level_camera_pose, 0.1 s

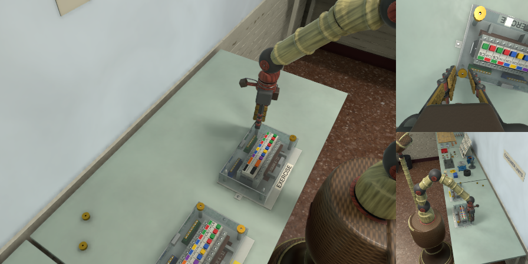R 237 889 866, -1 100 1, -26 0 -97, 33. Base. Camera 975, 0 74 67, 100 0 0
R559722466499600501474500403033 B500500500

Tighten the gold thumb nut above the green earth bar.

R559722466499600501521501402014
